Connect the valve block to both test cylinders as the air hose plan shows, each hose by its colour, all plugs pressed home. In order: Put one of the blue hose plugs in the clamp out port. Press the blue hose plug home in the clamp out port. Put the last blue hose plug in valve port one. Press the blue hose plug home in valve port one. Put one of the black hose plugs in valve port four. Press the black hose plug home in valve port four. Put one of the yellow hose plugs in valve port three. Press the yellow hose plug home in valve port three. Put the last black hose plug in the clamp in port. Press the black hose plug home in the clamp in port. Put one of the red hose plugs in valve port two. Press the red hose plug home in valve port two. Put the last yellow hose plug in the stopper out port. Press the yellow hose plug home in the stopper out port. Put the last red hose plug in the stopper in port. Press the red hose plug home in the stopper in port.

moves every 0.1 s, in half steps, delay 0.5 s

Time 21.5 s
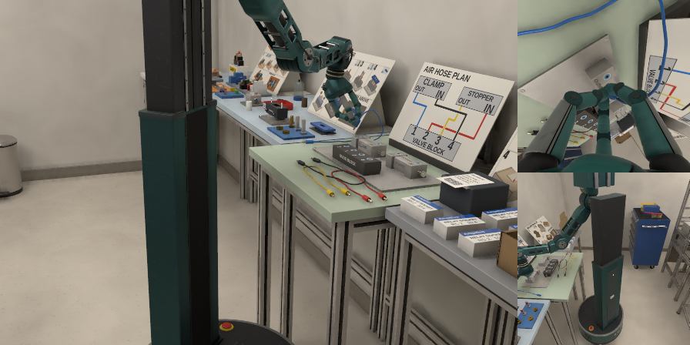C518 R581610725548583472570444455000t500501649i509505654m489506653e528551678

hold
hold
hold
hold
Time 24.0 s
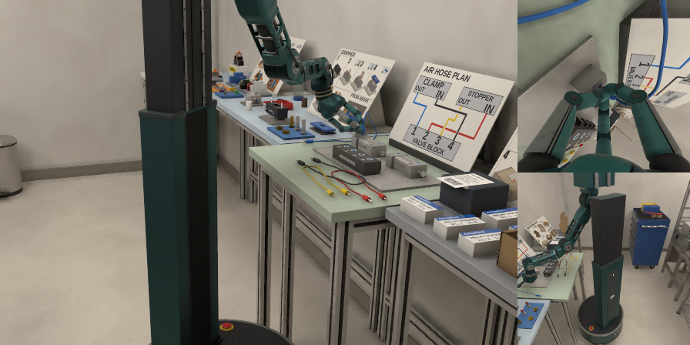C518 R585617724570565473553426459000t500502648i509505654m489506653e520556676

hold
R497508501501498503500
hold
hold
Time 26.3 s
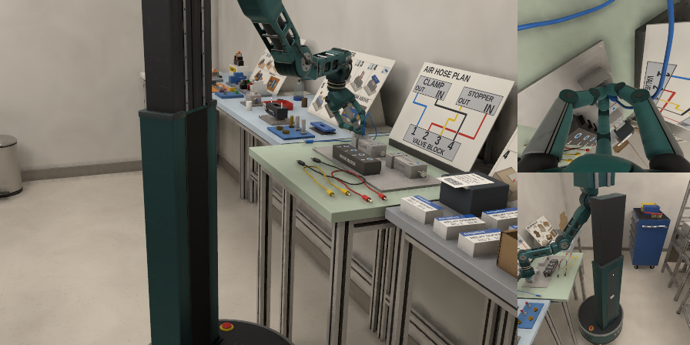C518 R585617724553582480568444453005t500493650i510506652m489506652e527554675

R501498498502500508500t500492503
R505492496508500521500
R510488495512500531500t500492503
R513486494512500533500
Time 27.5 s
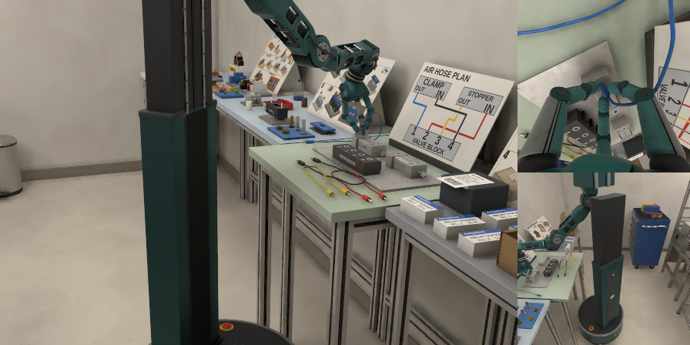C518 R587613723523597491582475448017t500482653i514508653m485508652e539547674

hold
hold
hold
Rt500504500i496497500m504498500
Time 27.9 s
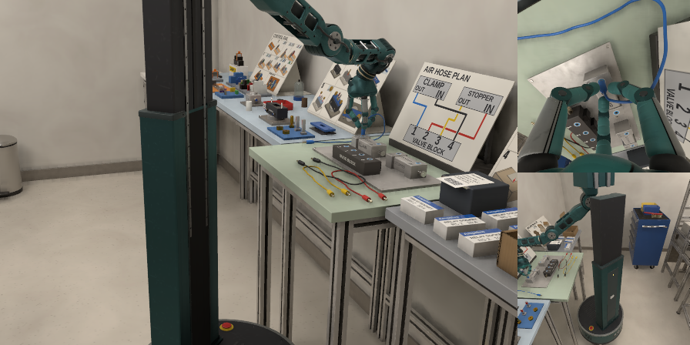C518 R588611722510599496584490447016t500484652i514508652m485508652e547539674

hold
R498498499t500504500i495497500m504498500
Rt500505500i495497500m504497500
Ri495497500m504497500
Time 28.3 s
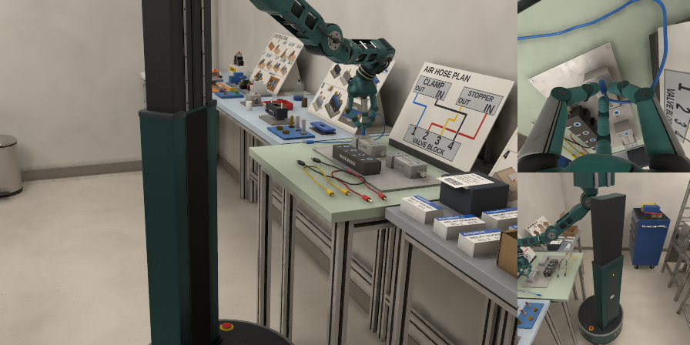C518 R588611722510599496584490447016t500484652i514508652m485508652e547539674

Rt500505500i495497500m504497500
Rt500505500i497498499m505497499
R500502500t500501499i497498498m503498498
Rt500506496i490494494m510494494
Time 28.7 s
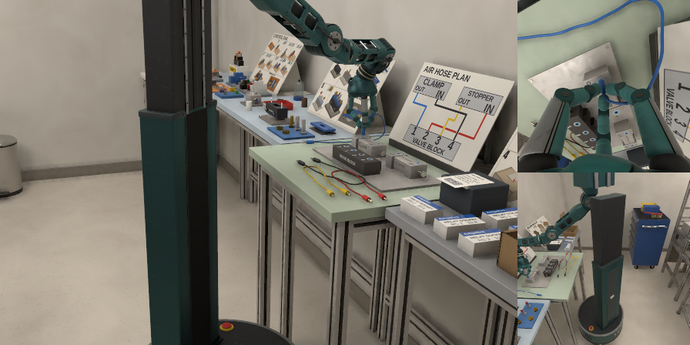C518 R588611722510599496584490447007t500488652i510506653m489506652e547539674

Rt500506496i489494494
Rm510494495
Rt500506498
hold
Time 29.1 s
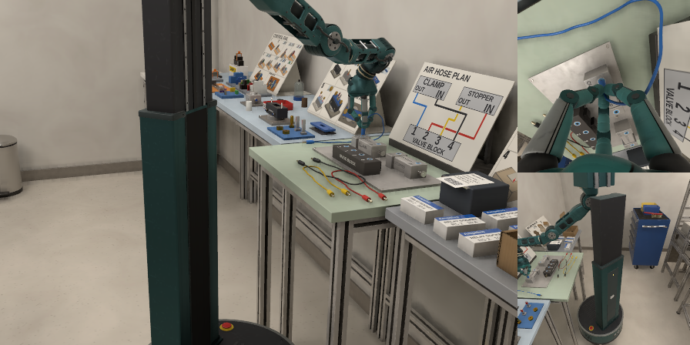C518 R588611722510599496584490447001t500492652i508504653m491505653e547539674

R500500500
R500506500
R500516500
R498524499
R497530498
R497530498
hold
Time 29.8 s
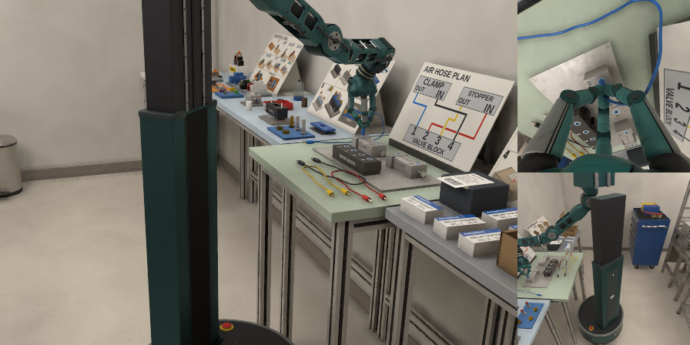C518 R588610722510599496584490447000t500493652i507504653m491505653e547539674

R498518499
R500510500
R500504500
R500500500
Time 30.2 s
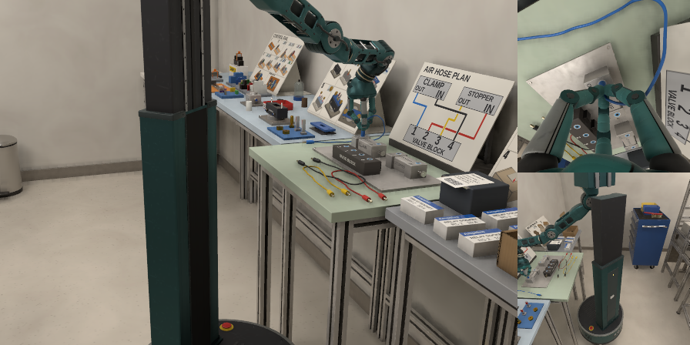C518 R588612722511599497584489447000t500493652i507504653m491505653e548538675

R498498499
hold
hold
R500500500
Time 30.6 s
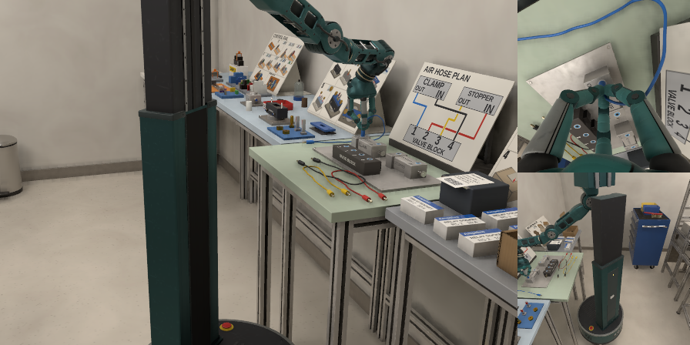C518 R588612722510599496584489447000t500493652i507504653m491505653e547538675

hold
hold
Rt500503498i493496496m508496496
Rt500495500i502501498m499500498
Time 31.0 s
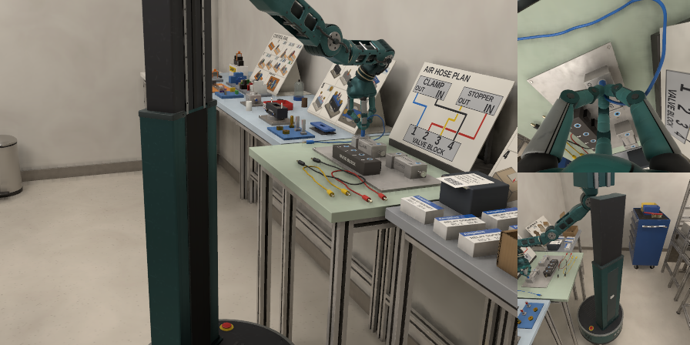C518 R588612722510599496584490447000t500493652i507504653m491505653e547539674

Rt500485500i512507499m490506499
Rt500482500i515509499m487507499
Ri515508500m487507500
Ri508505500m493504500
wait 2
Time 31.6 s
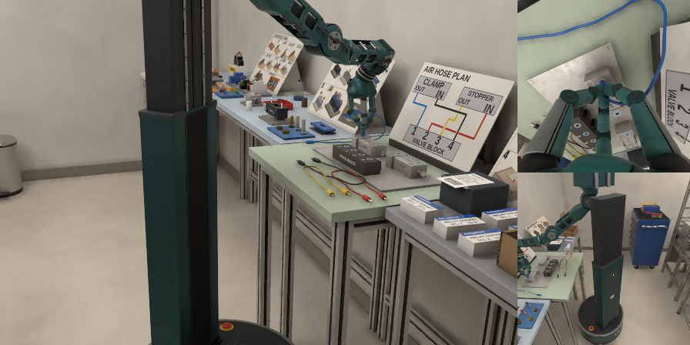C518 R588612722510599496584490447001t500492652i507504653m491505653e547539674

R500494500
R500486500
R497474501
R496460500
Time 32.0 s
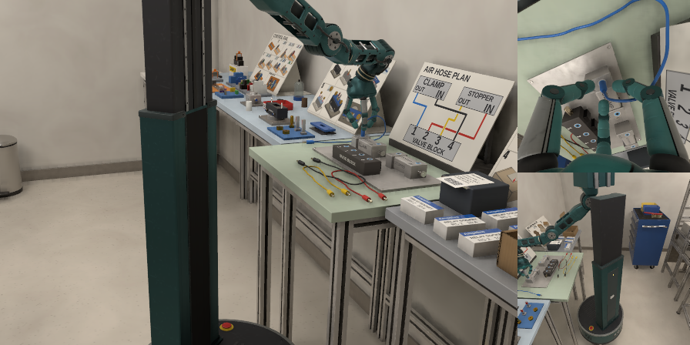C518 R588612722510599496584490447034t500475652i522513652m478513652e547539674

R484450507
R464448520
R441472532501500503500
R420510540503500502500
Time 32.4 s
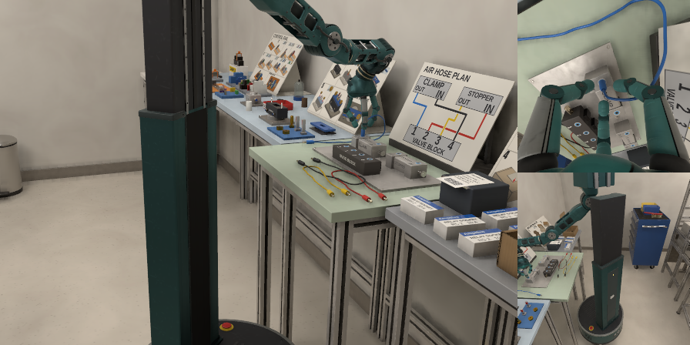C518 R588610722510599496584490447034t500474652i522513652m478513652e547540674

R407544542503500502500
R404560538
R408564535502502504500
R410564537
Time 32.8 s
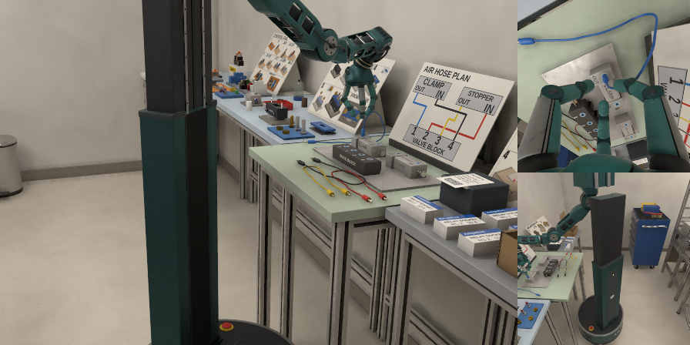C518 R584601724510599497584490447034t500474652i522513652m478513652e543543674

R418558535501502505500
R432548531500502507500
R452536522502502508500
R471524513504502509500
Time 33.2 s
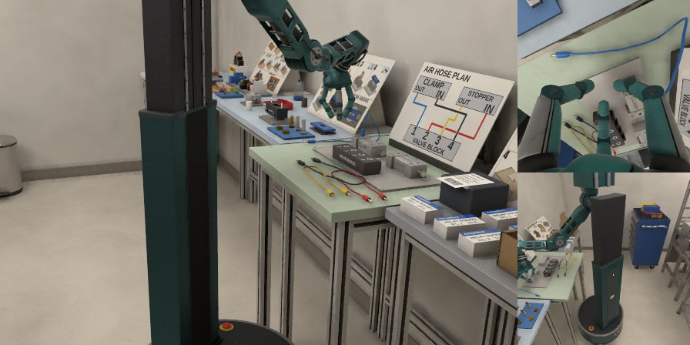C518 R566607733509600498584492447034t500474652i522513652m478513652e532551675

R487516506504502509500
R496506502
hold
hold
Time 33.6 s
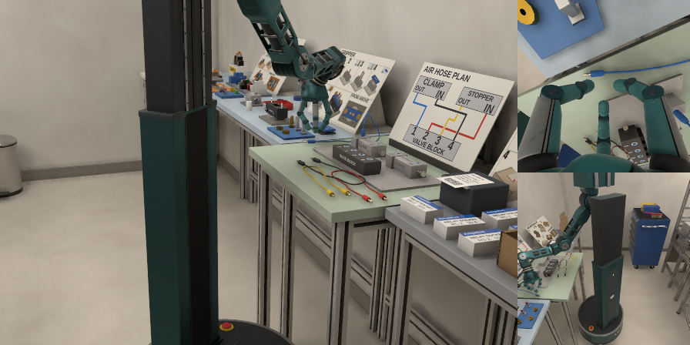C518 R547620740504600498584495446034t500474652i522513652m478513652e523554677

R505504508500512500500
R510508515500522500500
R509512512500518500500
R504518505
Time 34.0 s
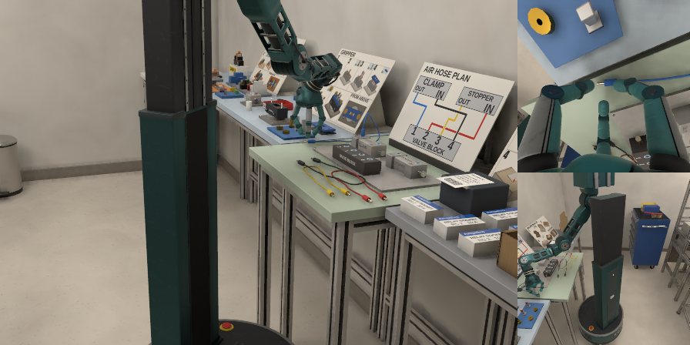C518 R545623742500600500583500445034t500474652i522513652m478513652e524554678

R502520501
R500520500
R500514500
R500510500
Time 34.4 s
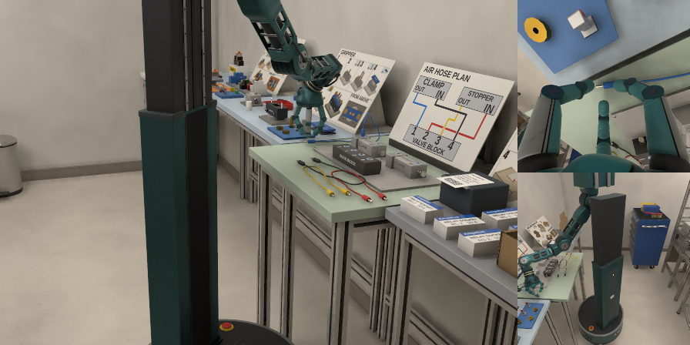C518 R545624743500600500579500438034t500474652i522513652m478513652e524553678

hold
hold
hold
Rt500505500i496498500m504498500
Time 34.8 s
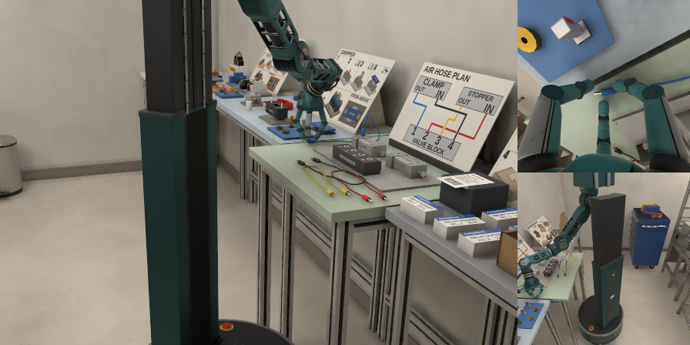C518 R546628744500600500577500436034t500474652i522513652m478513652e525552680

Rt500510500i491495500m509495500
Rt500508500i493496500m507496500
Rt500507497i490494496m511494495
Rt500518490i476486485m524486484
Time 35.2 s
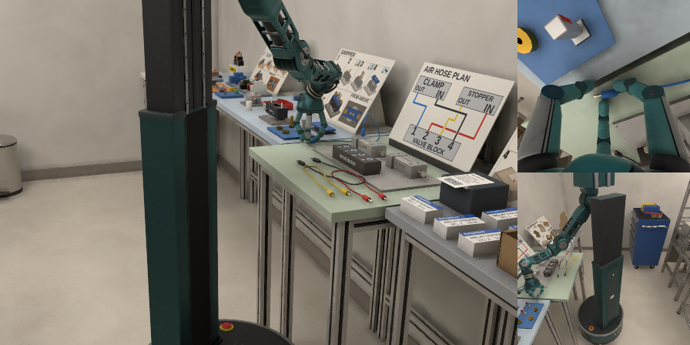C518 R546629744500600500577500436034t500474652i522513652m478513652e525551680

Rt500527483i467481473m533481473
Rt500522487i472484478m529484478
Rt500513492i472484477m530483476
R500500500t500511493
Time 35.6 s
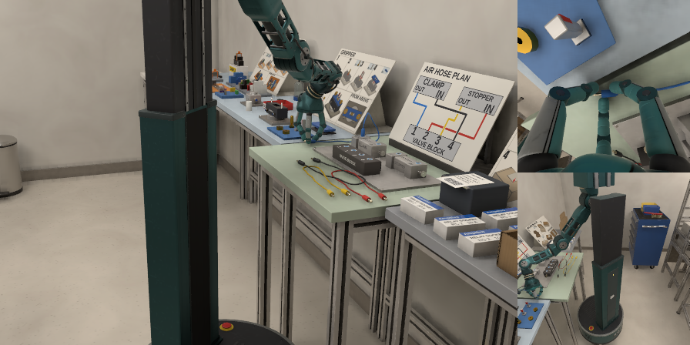C518 R546629744500600500577500436017t500484652i515509652m485508652e525551680

Rt500506496i478487483m524486482
Rt500501500i485491490m518490489
R500500500t500499501i487492491m516491490
R500500500502508501500t500500501
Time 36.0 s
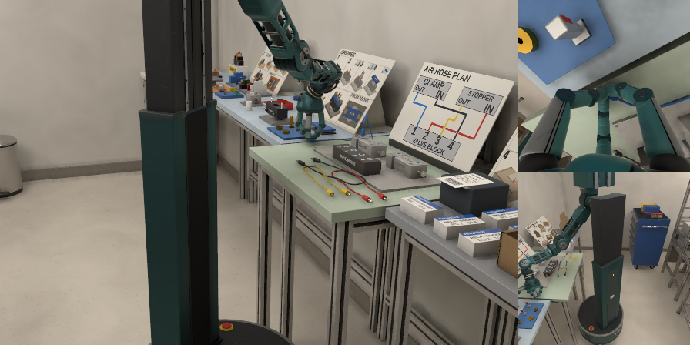C518 R546629744500600500577500436001t500498644i510506649m489507650e525551680

R502502501504520505500t500498501i489493493m514492492
R504502500510528511500t500498502i490494494m512493493
R507500500518528516500
R507500500527526521500t500499501i489493493m513492492
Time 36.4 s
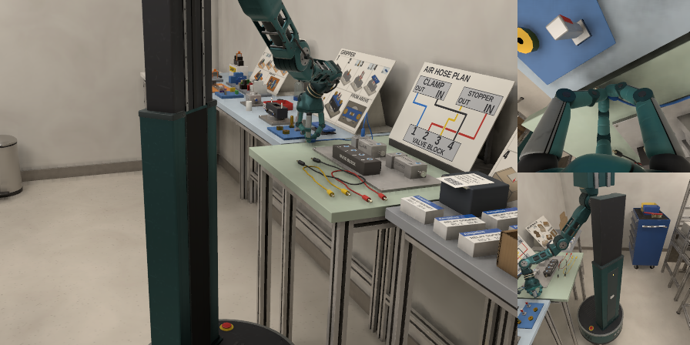C518 R546629744500600500577500436001t500497645i510506650m489506650e525551680

R508502498534524525500i488493492m514492491
R508502495538524526500m513492492
R509500494541522525500i489494493m512493493
R507500492541522525500t500499501i490494494
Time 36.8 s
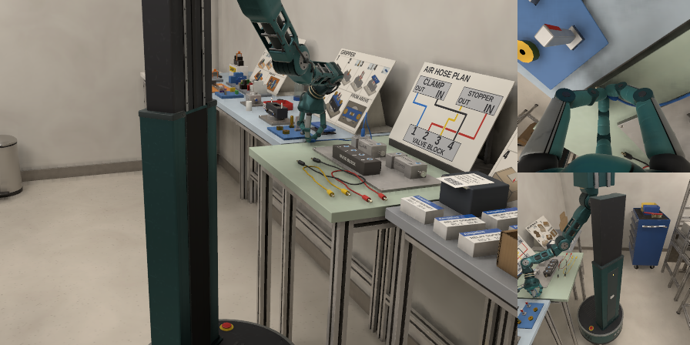C518 R546629744493599508565510425002t500496646i510506650m489506650e525555675

R504502493540520522500m511494494
R503502495536518517500t500498501
R501504494531514514500i491495494
R500504496523510509500t500498501i492495495m509495495
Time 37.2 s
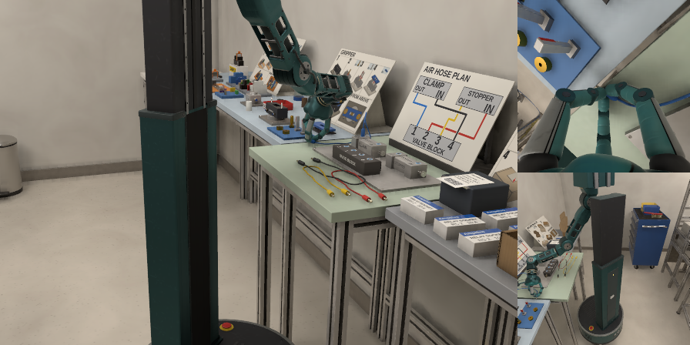C518 R548629745481593531549537421002t500496646i510506650m489506650e525559668

hold
Ri491495494m510494494
R500500500500500500500
hold
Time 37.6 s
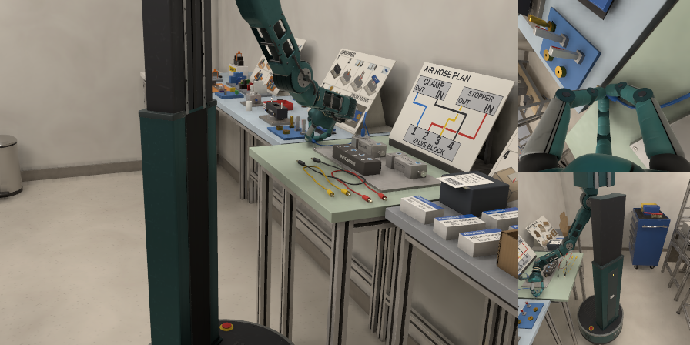C518 R549628744474576560530566431003t500494647i510506650m489506650e526563659

Rt500501500
Rt500503498i488493493m513492492
Rt500511493i478487484m523487483
R500502500t500518486i469482472m532482471
